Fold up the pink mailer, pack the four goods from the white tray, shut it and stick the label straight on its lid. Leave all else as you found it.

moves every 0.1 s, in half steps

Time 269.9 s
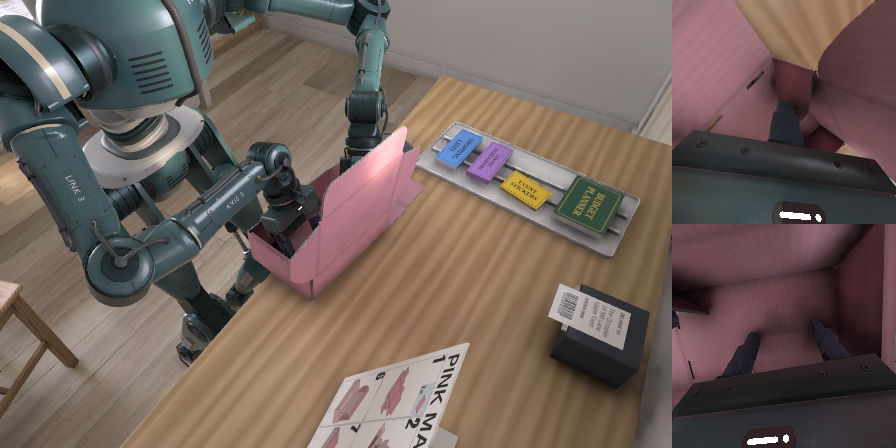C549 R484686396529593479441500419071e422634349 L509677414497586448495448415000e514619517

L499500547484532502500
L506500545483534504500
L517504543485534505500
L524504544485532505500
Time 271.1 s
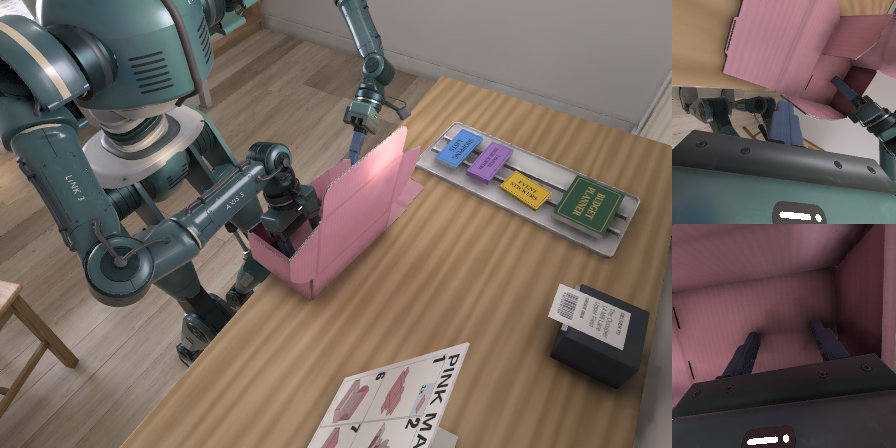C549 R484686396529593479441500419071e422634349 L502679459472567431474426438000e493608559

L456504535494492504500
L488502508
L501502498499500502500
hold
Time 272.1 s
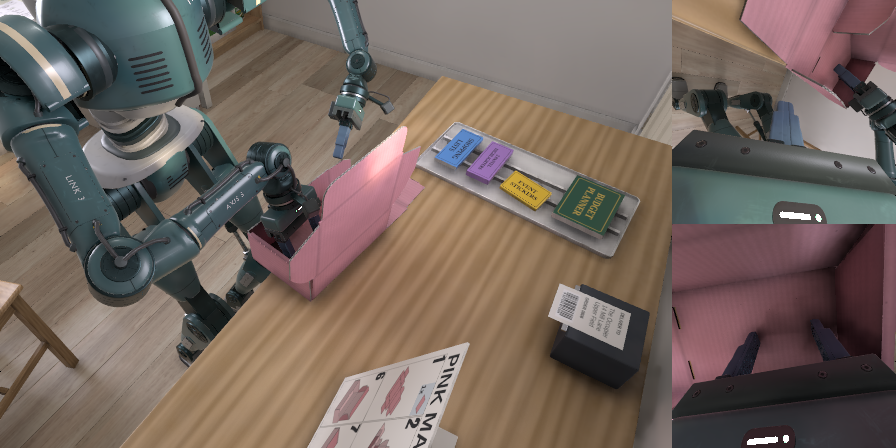C549 R484686396529593479442499419071e422634349 L497680464473564428477424440000e489605563

hold
L508504473500506500500
L514506448500512500500
L523506442502516501500
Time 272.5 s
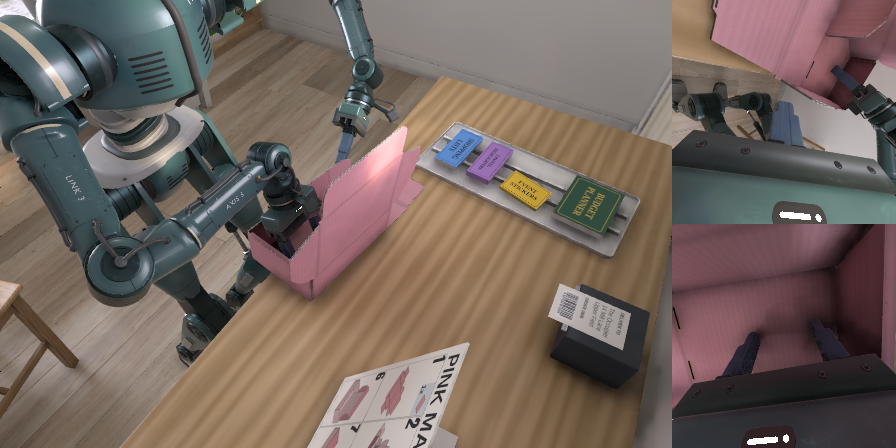C549 R484686396529593479442499419071e422634349 L499680456469564430474423441000e492609559

L527504446504518500500e541536450
L530496450506520496500e543524446
L531490454508524495500
L524488449508526495500
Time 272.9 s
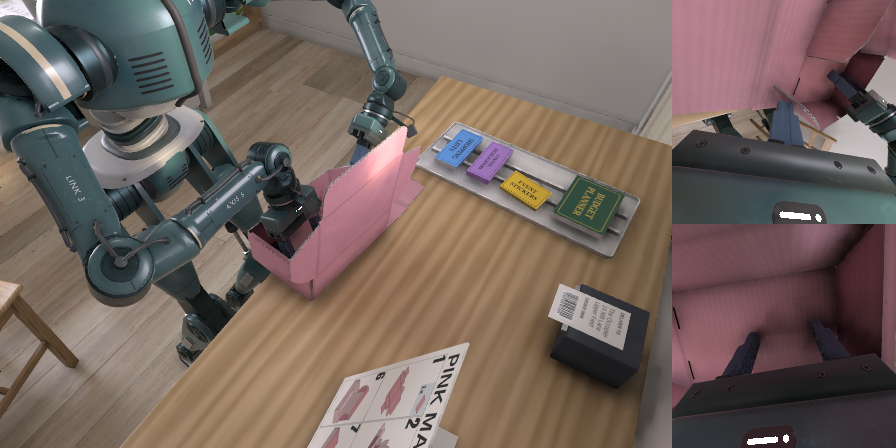C549 R484686396529593479442499419071e422634349 L505679446459569440461427443000e502616547

L515486446508524495500
L501490442508518495500
L488494442509512493500
L475500449513510488500
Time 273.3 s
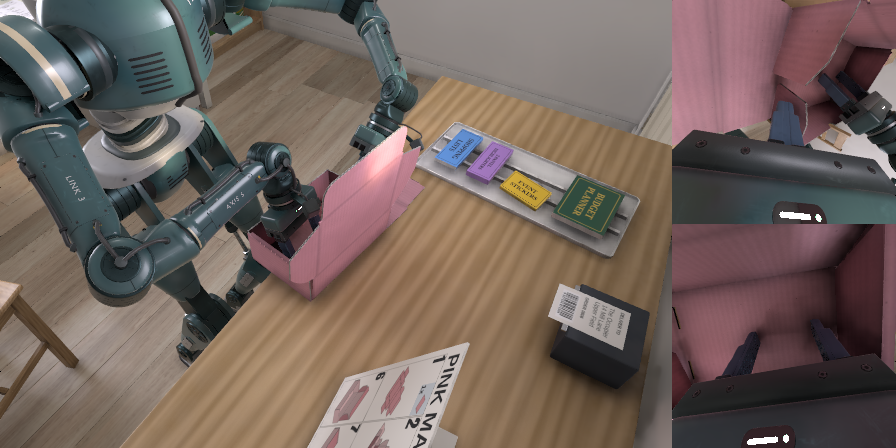C549 R484686396529593479442499419071e422634349 L503677433456575451450434444000e509619533

L465502456515508484500
L459502469514506486500e519490458
L456502481513506488500
L457504490511504489500
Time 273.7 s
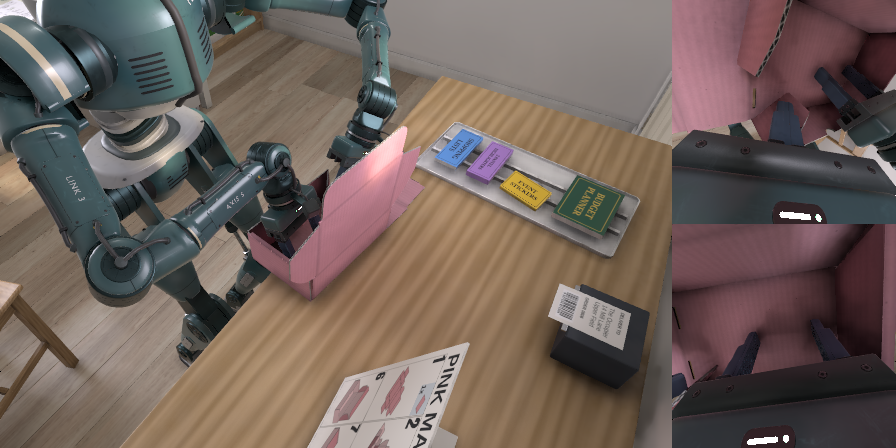C549 R484686396529593479442499419071e422634349 L494677428463585462440447440000e513618523

L461504495509504493500
L477504499
L499502502499500502500
L542500508490496509500
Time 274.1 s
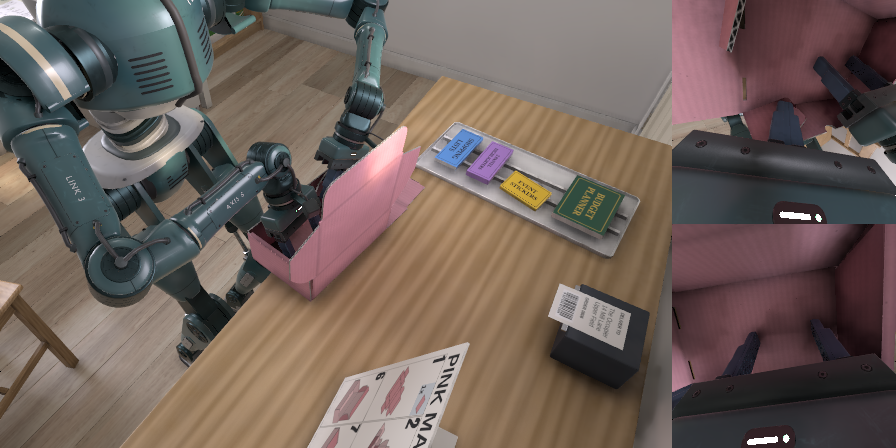C549 R484686396529593479442500419071e422634349 L491677428463586463439448440000e514617521

L576498519482492519500
L578500541479490520500
L562500556483492517518
L541500550490494509500
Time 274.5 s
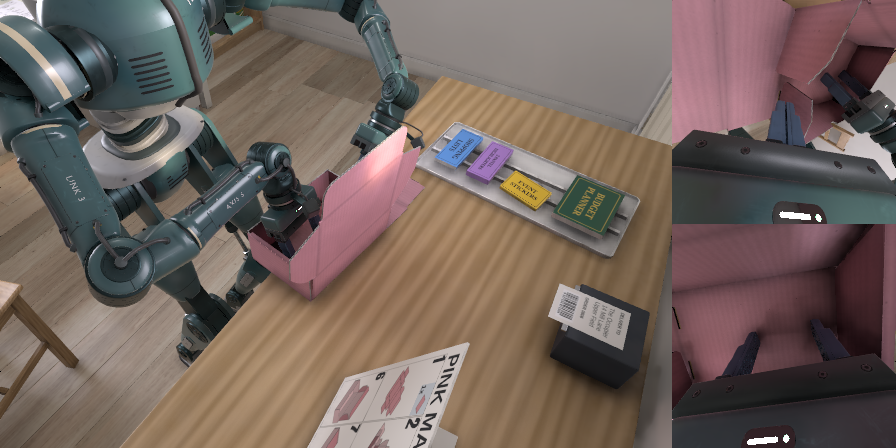C549 R484686396529593479442499419071e422634349 L506677437456574450451433444005e509618533

L524498537499498502533
L515498532503500497500
L515498532503500497530
L517498533503500497500
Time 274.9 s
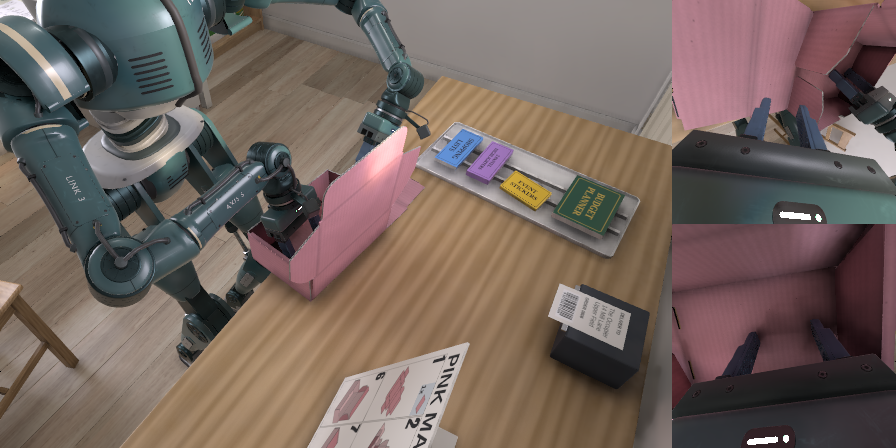C549 R484686396529593479442499419071e422634349 L509676445457576451450435443041e507616540

L517500533505500498528
L515500532
L516498530503498497525e493482519
L517498533503498497500
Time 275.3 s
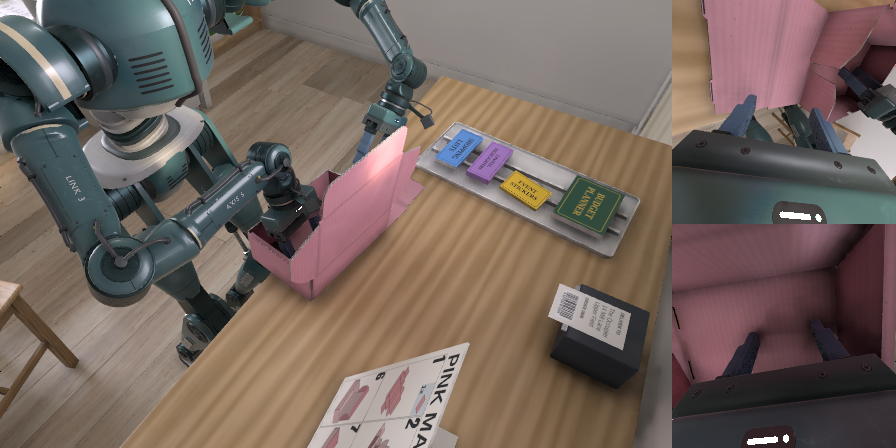C549 R484686396529593479442500419071e422634349 L513675452460578452449438441077e505613544

L517498533503500497522
L517498533
L517498533504500500522
L515498532505500498500
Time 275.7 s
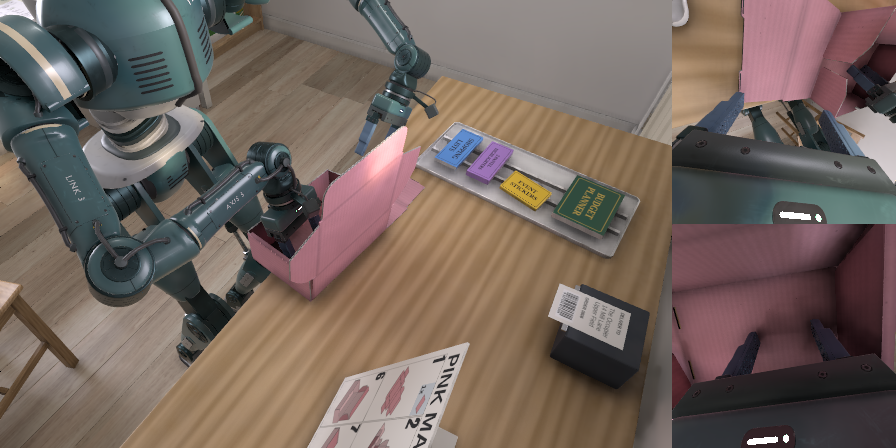C549 R484686396529593479442500419071e422634349 L516674460461580454448440439107e503611548

L516498530503500497500
L511500517
hold
L503502499
hold
L503498497501500498491
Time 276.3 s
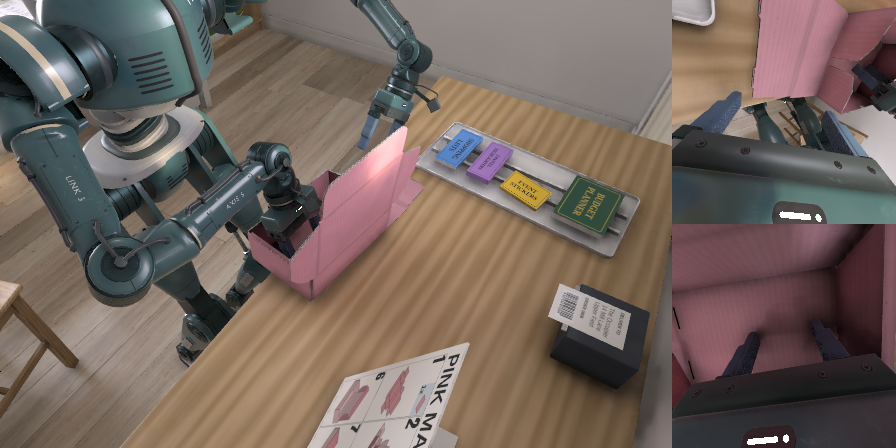C549 R484686396529593479442499419071e422634349 L518674463462581455447441439110e501609550

L510478491502498494500
L520460482504496489479
L528478472507496483500
L533504466507496477480
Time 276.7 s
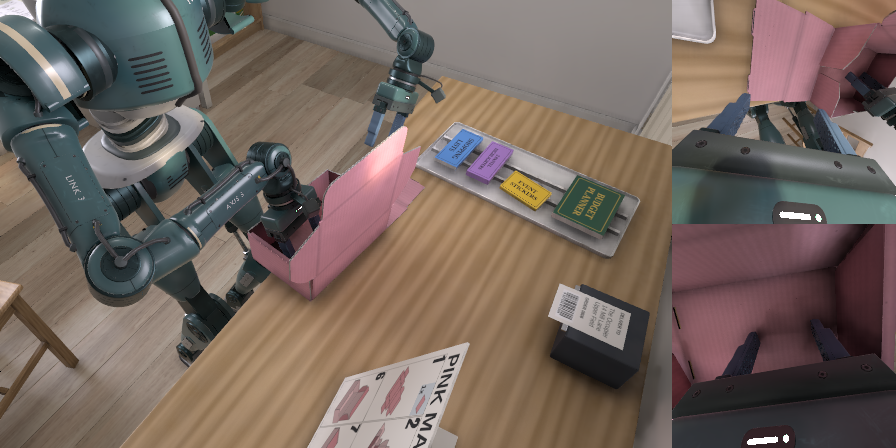C549 R484686396529593479442500419071e422634349 L521668460470585457444448436086e503608548

L535516464506496474500
L535518464508496475480
L536518463507496477500
L536516463505494476479e519502469
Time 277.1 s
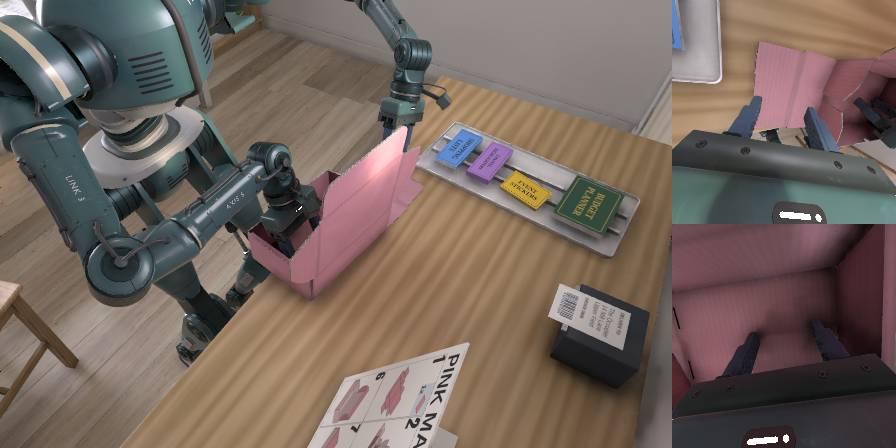C549 R484686396529593479442500419071e422634349 L529672452488591461437463432058e507610542

L535516464506494474500e519498467
L537516465508496475479e518506464
L537516465508496475500e516510463
L535516464508494475480
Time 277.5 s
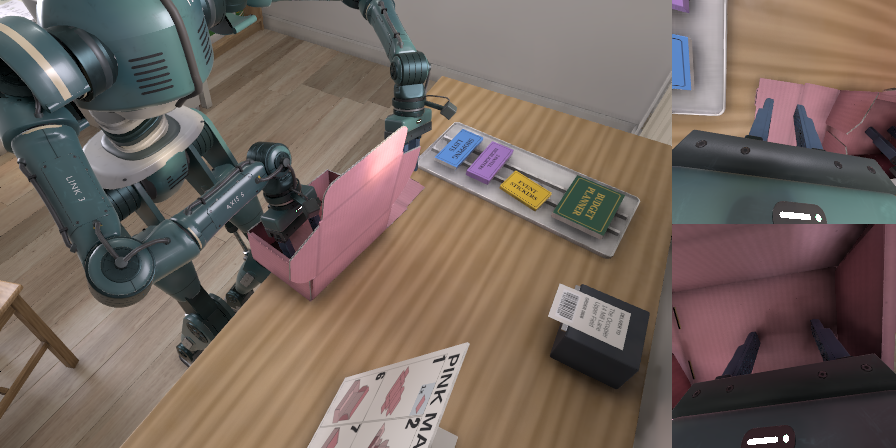C549 R484686396529593479442499419071e422634349 L536675444508594466434479428028e511611534

L535514464506494474500
L535516466506496474481
L534524468507496477500
L528534472505496481500
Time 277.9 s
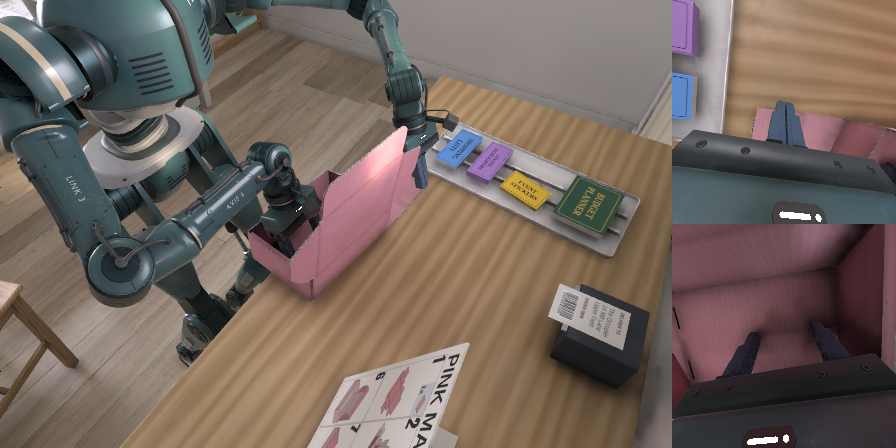C549 R484686396529593479442499419071e422634349 L544679436527592471434495425000e514614525

L517540485502498488500
L505538498
L493528508501500498500
L483516515500498500500
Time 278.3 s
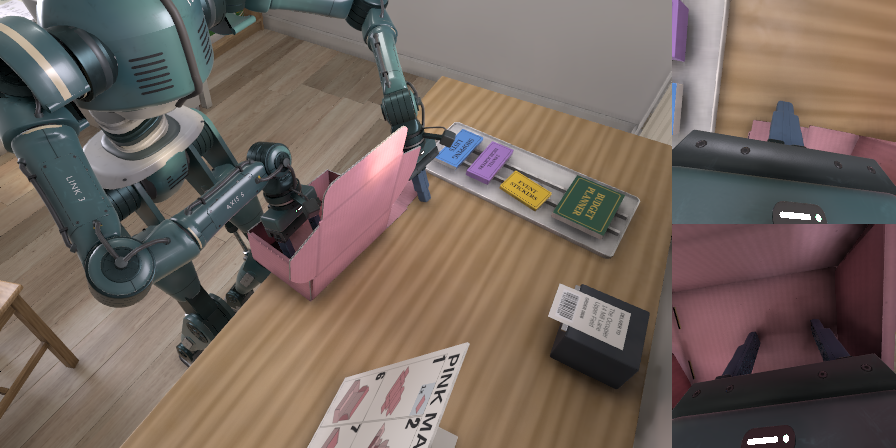C549 R484686396529593479442500419071e422634349 L545686435532591472435500424000e514618522

R496526505503492503500 L479508522500494500500
R494524504503486503500 L477506525502490501500
R494522504503484503500 L476506529501486503500
R494522504501484503500 L476506529501486503500e495494519
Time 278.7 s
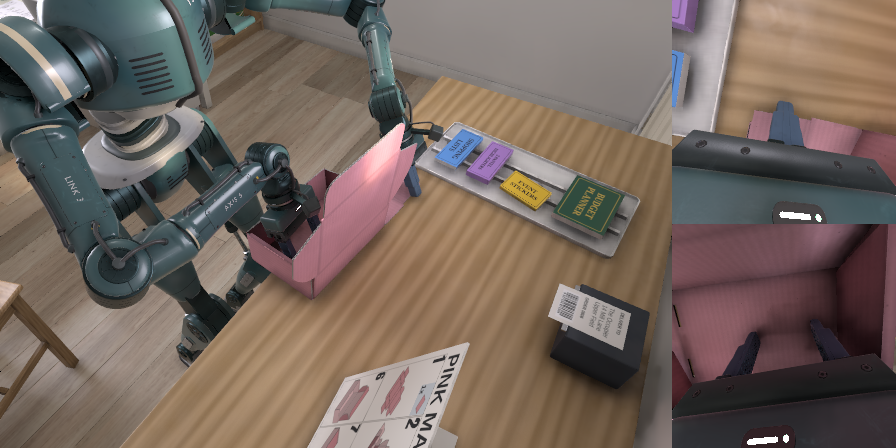C549 R484686397530594481447500415070e422634348 L540686440535590474441500420000e512618527

R495520502502484501500 L476506529501486503500
R496518500501486503500 L476502527501488503514
R500522496501490503500 L487472516502494505507
R503526493 L498444506500498511516
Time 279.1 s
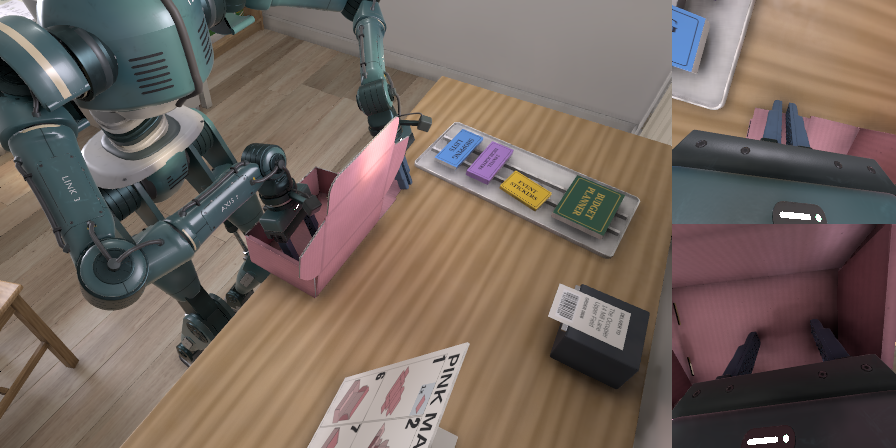C549 R483686398531594484455500411070e421633347 L536683446536591477447499415009e511616531

L492454510494502515500
L473484520491504522527
L464504527490506526500
R503526493 L464508527488506525524
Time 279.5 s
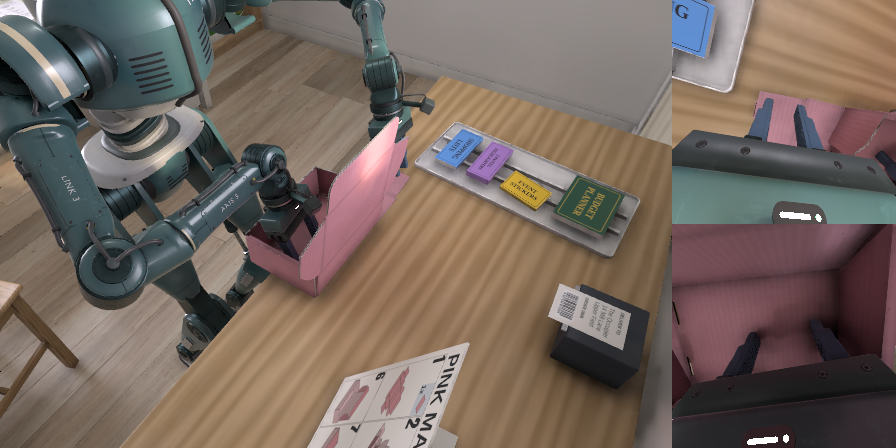C549 R483686398531594484456500410070e421633347 L530677450521593471446486417034e508612539

L464508527489506523500
L464508527491504524522
L464508527490504526500
L464508527488506525521
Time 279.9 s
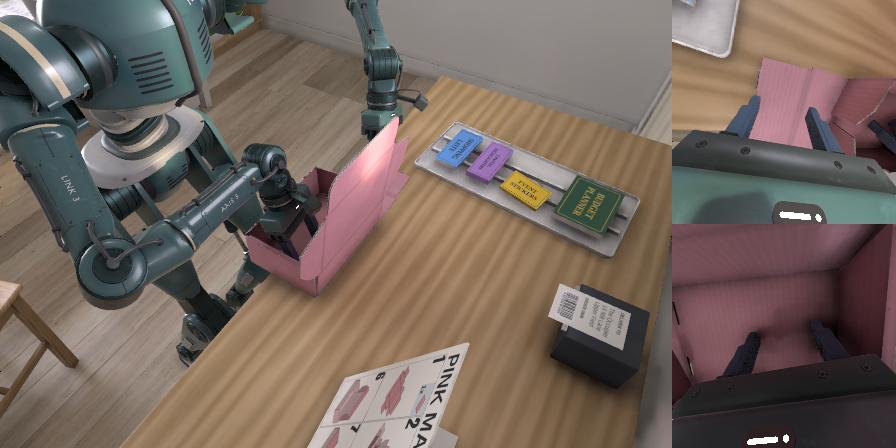C549 R483686398531594484456500410070e421633347 L522679456503593463447469421065e503610548

L464508527491506524500
L464508527491504524521
L463508529490504526500
L463506529490506526522
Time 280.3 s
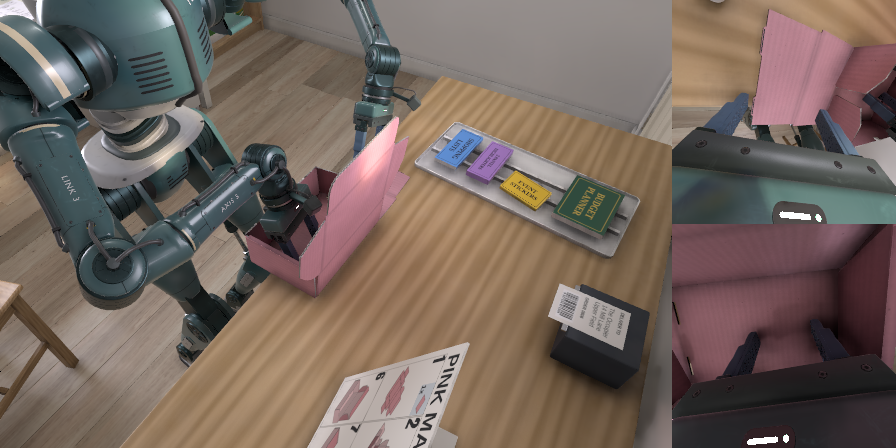C549 R483686398531594484456500410070e421633347 L513680463484588455452453426095e498608554

L464506527491506524500
L462510530492504525500
L469516524496502520500
hold
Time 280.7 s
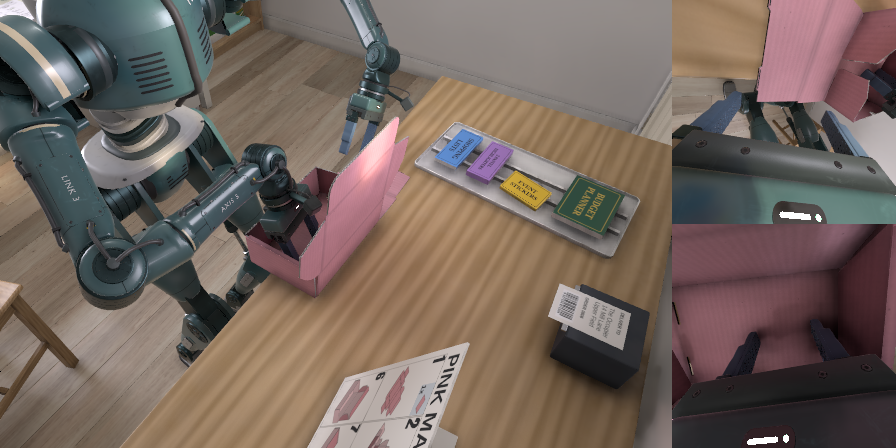C549 R483686398531594484456500410070e421633347 L506680468470581450457442431110e494606559

hold
hold
L503502499
L503504499
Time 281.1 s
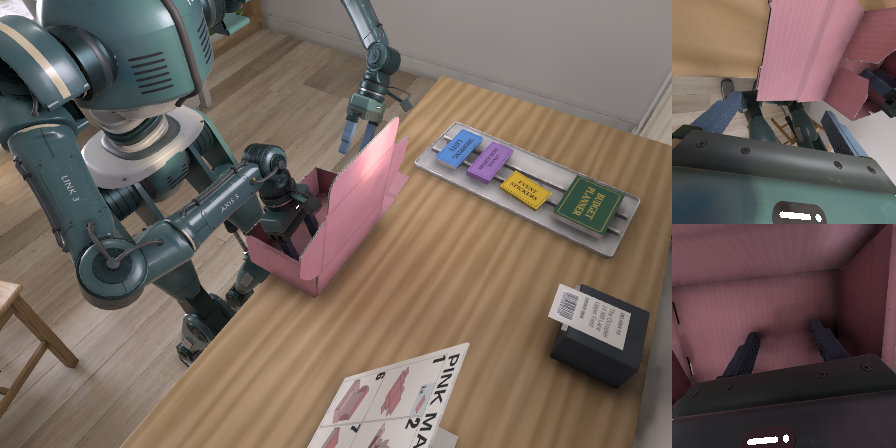C549 R483686398531594484456500410070e421633347 L506680468469581450458441431110e494606558

L504508495500504500500
L504514489500508500500
L494526476
L483540466
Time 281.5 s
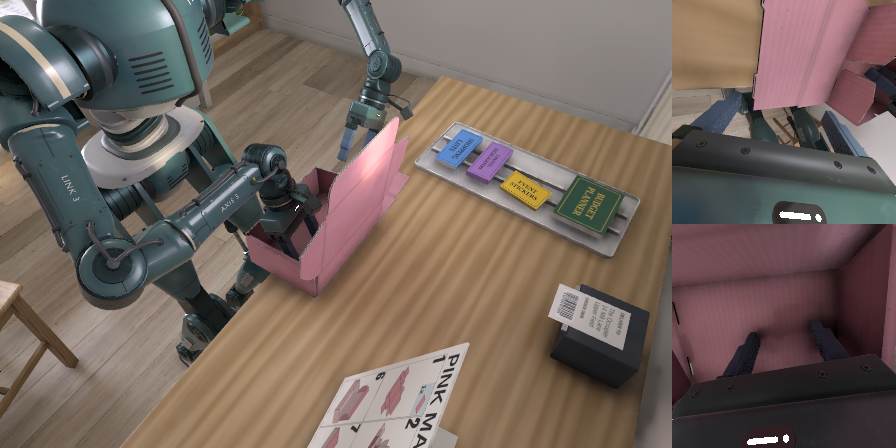C549 R483686398531594484456500410070e421633347 L505684465468581451455441433110e496609556

L477544459e523524468
L479544462
L488538476
L495534490502500501486
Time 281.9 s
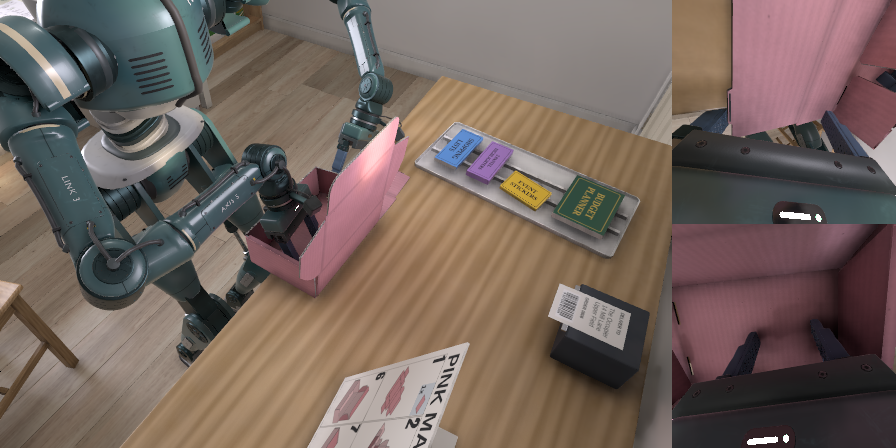C549 R483686398531594484456500410070e421633347 L501693458468581451455441433110e500614550

L497518492
L495502492503500499482
L499500497514500492500
L501498503525500486495
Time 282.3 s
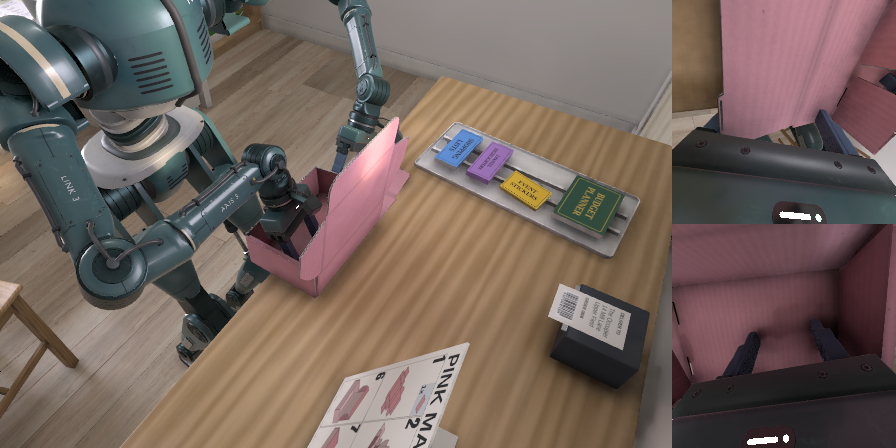C549 R483686398531594484456500410070e421633347 L500692457470584455453446430091e501615548

L501496503528500483500
L503496503531500482495
L502494501531502482500
L502496501531502480494
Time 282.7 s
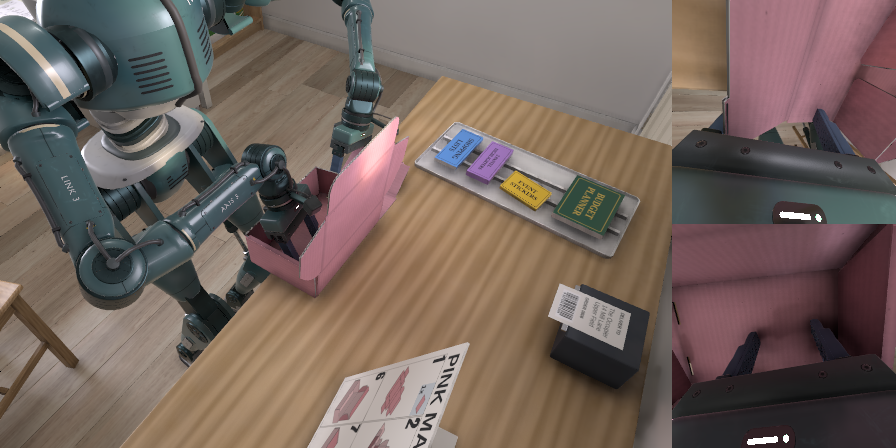C549 R483686398531594484456500410070e421633347 L500689457483595473448468421082e505614544

L500496500531500480500
L500496500531500482491
L500496496531500482500e528506440
L500498496531500482490
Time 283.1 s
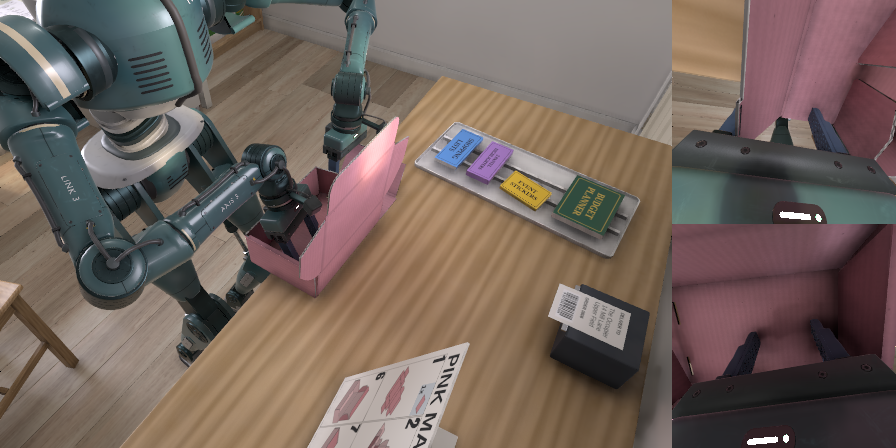C549 R483686398531594484456500410070e421633347 L500687457496600494445493417068e510615534

L497500492522500487500
L498502495516500491490
L497504492511500494500
L498504493511500494491
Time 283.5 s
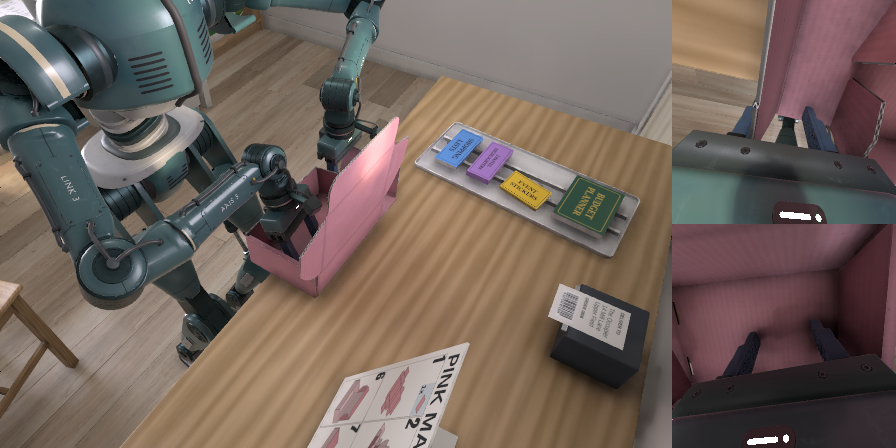C549 R483686398531594484456500410070e421633347 L499686455503600504445505417049e513616526

L495504490511500494500
L500502496508500495494
L506492507497500503500
L515482521488500508500
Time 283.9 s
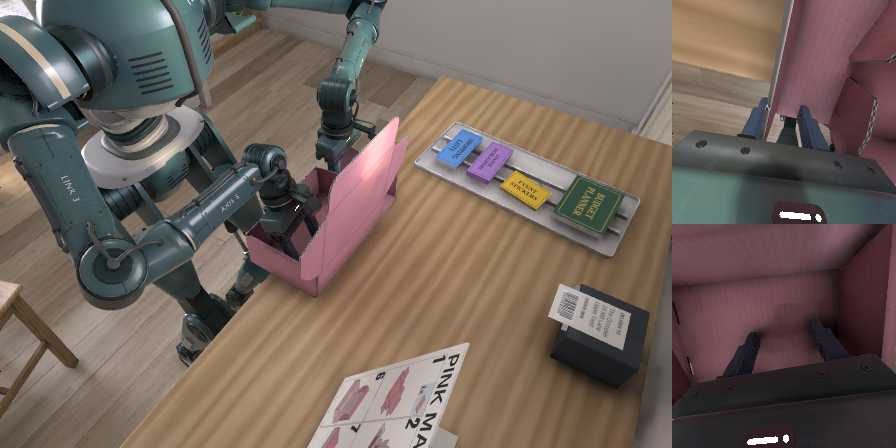C549 R483686398531594484456500410070e421633347 L499684456504600504445506417040e514616524

L512486513491502507500
L506496502
L503500497500500500500
L503502499500498500460
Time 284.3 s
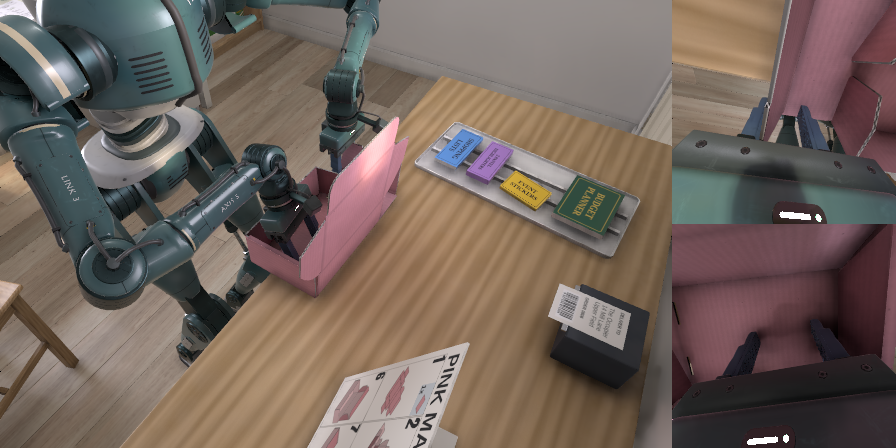C549 R483686398531594484456500410070e421633347 L500683457502600501445502417040e512614529

hold
hold
hold
hold
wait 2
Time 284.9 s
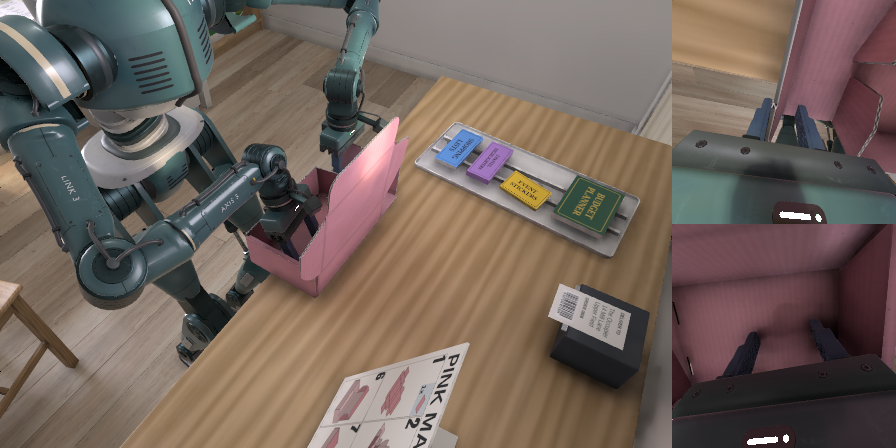C549 R483686398531594484456500410070e421633347 L500683457501600501445502417028e512614529

hold
hold
hold
hold
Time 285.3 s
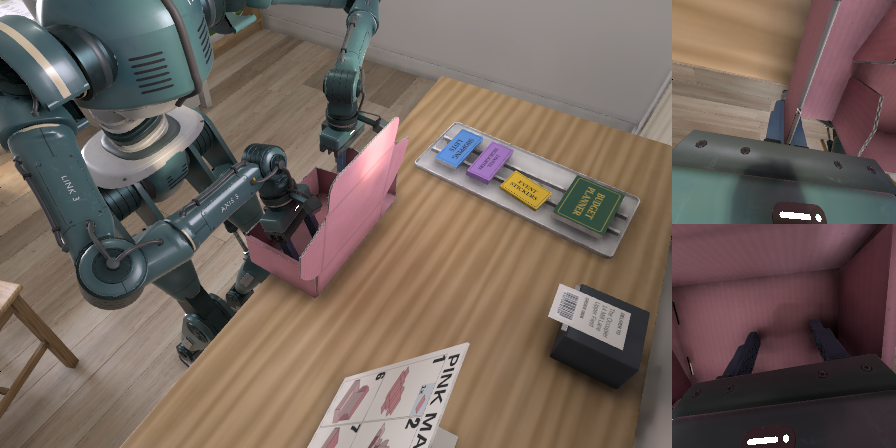C549 R483686398531594484456500410070e421633347 L500683457501600501445502417002e512614529

hold
L501498496
L500480496503500499500
L497460490
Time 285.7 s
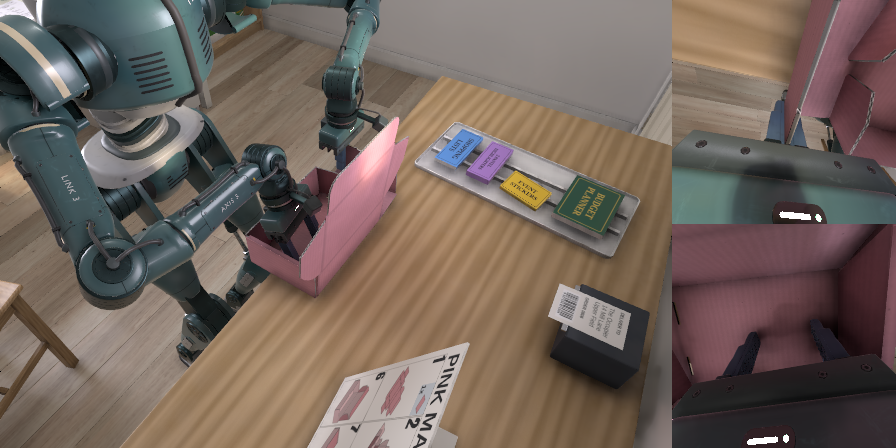C549 R483686398531594484456500410070e421633347 L500679456502600502445503417002e513613529

L493454484502500501500e511478478
L489454479
L485456473
L481458467
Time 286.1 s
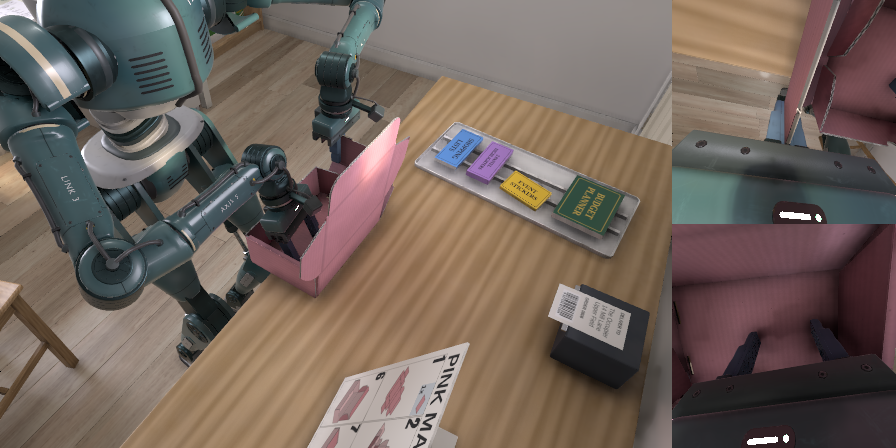C549 R483686398531594485456500410069e420633347 L496670451502600502444503417002e515610524

L479466466
L476472463
L475478460
L476478463
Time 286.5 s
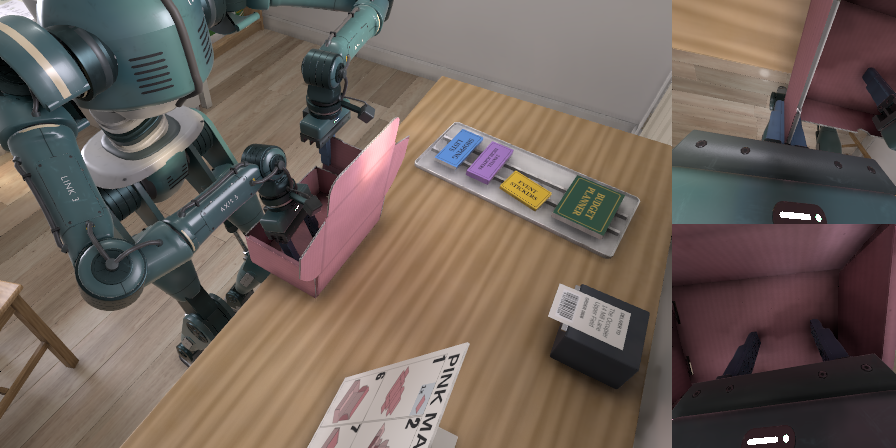C549 R483685398531594485456501410069e420633347 L491665443502600503445504417002e517609513

L497488492493500506500
L520498525484500513500
L529510541479500515500
L529516541478498517500
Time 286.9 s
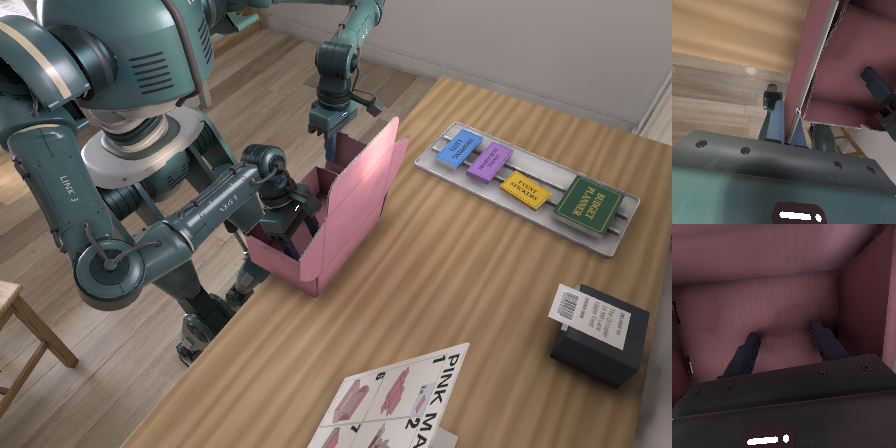C549 R484685398532594486456501410069e420632347 L494667448494599490445489418002e515610524

L527520536478498517500
L522526532479500515515
L515518521485500511514
L506508513493498508517
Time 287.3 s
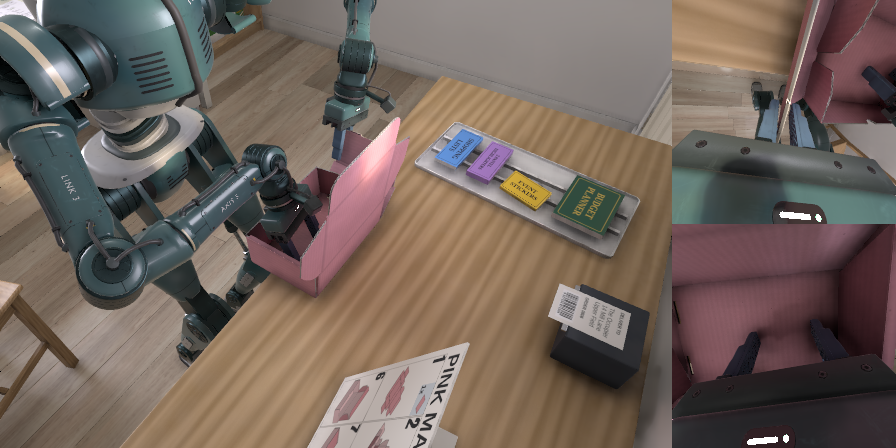C549 R484686398531594485456500410069e421633347 L498671454484596476447471420016e507610541

L483508517497498503500
L465506525497500501500
L476504518499500502500
L494502504
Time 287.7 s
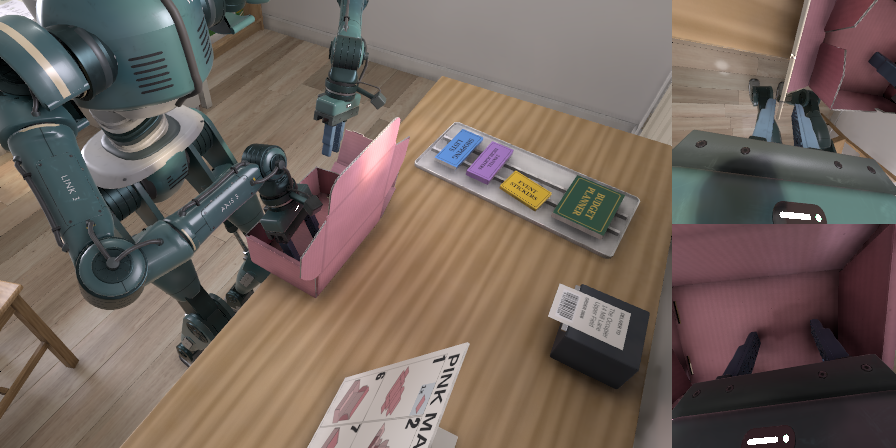C549 R484686398531594484456500410069e421633347 L493671458483595474447469421023e504609547

hold
hold
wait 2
L514506514487500510495
L525510529473502520489
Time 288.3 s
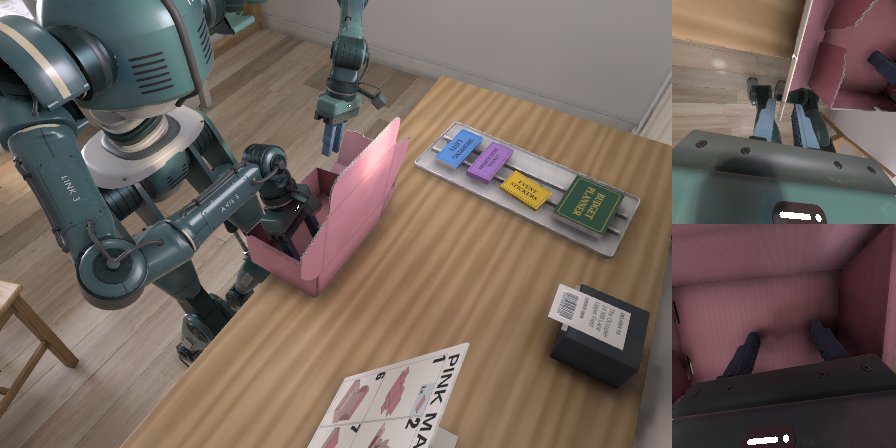C549 R484686398531594485456500410069e421633347 L494672459480594471448465422019e502608550

L532510534469500520500
L534510528470500521496
L534512511470500521500
L533516492469500520500
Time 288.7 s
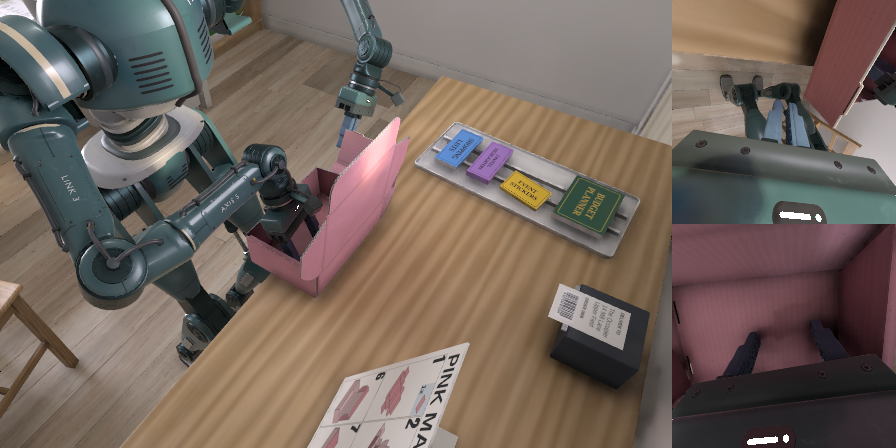C549 R484686398531594484456500410069e421633347 L500674465466580450456440434007e494605559

L533520470469500520500
L533522455469500520493
L531522448469500520500
L528520444471500519500e527548453
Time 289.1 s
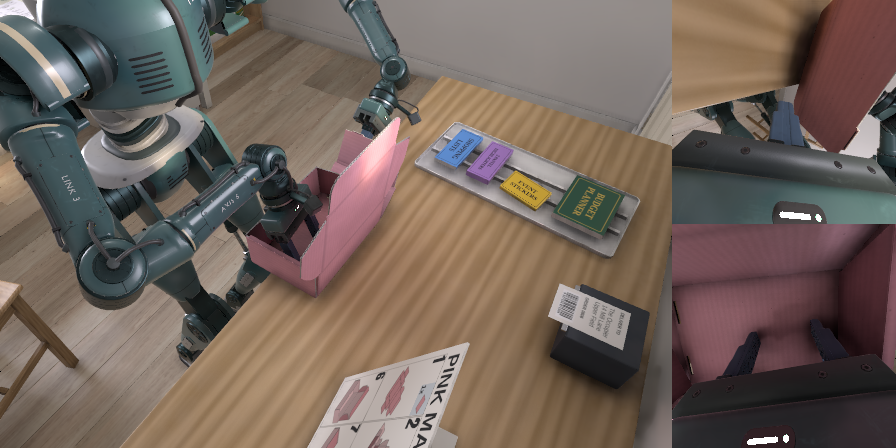C549 R484686398531594484456500410069e421633347 L507678457456559433467419451000e498613552

L518516438479500515500e526542450
L508510435486500509500e523536453
L503496443
L500478455
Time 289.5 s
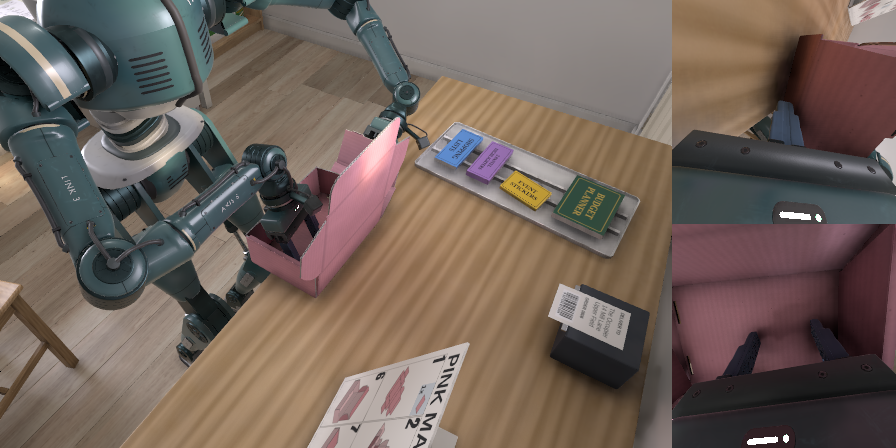C549 R484686398531594484456500410069e421633347 L510680444451547426474412461000e503621543

L494470461
L488472465500500500519
L486476471499500502500
L488478476499500502533
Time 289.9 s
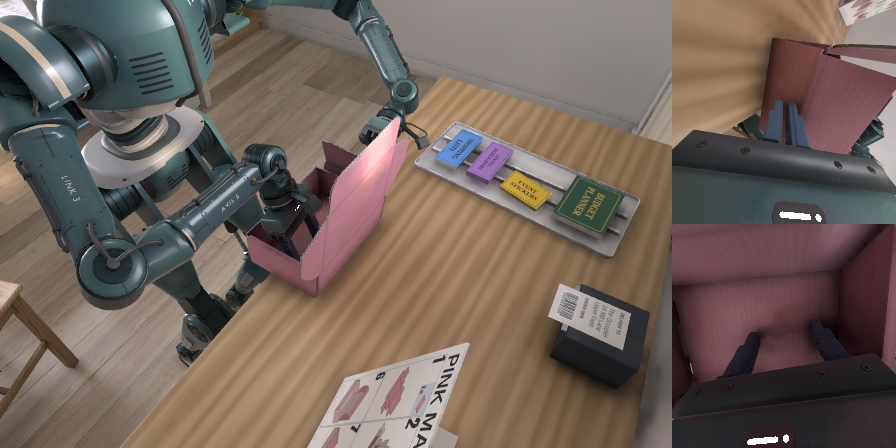C549 R484686398531594484456500410069e421633347 L507673436451547426474412461011e505620540

L488480476501500498500
L486482475506500496529
L485486473514500491500
L488486472520500482517
